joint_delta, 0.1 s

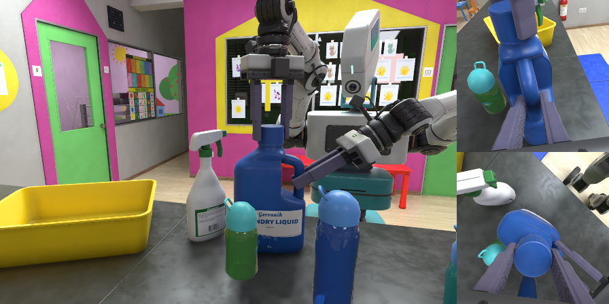R joints 139 -16 134 45 41 108 128, 527 -244 267, 0 0 -100, -55 83 0, 57. L joints 122 8 -119 76 -8 36 -57, 514 -180 161, 6 -82 -57, -100 -8 0, 24. Torso joints 375. Camera 1149 -171 358, -94 -26 -21, -26 96 -1

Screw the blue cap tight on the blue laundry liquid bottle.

R501500501501499499494528 L497499502495500507496531
